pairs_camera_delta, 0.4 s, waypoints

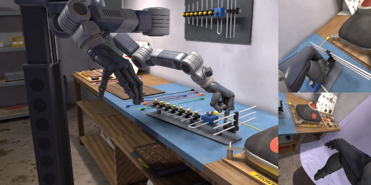R -52 10 738, 3 97 25, 91 8 -41, 96, tips 15 -12 123, 21 106 124, 4 106 125, -13 107 122, -28 104 102. L 322 90 1046, 6 100 4, -99 6 -10, 0, tips 21 -44 80, 17 -47 124, 6 -44 75, -10 -40 66, -23 -39 59. Base. Camera 452, -4 -97 -24

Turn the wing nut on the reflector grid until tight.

R: position x=+1 y=+0 z=+0 rotation rx=+0.0 ry=+0.0 rz=+0.1 | L: position x=+12 y=+7 z=+18 rotation rx=+0.2 ry=-0.3 rz=+0.1 thumb thumb_x=+0 thumb_y=+0 thumb_z=+0 index index_x=+0 index_y=+0 index_z=+0 middle middle_x=+0 middle_y=+0 middle_z=+0 ring ring_x=+0 ring_y=+0 ring_z=+1 little little_x=+0 little_y=+0 little_z=+0 | base forward=+0 left=+0 turn_left=+0.0
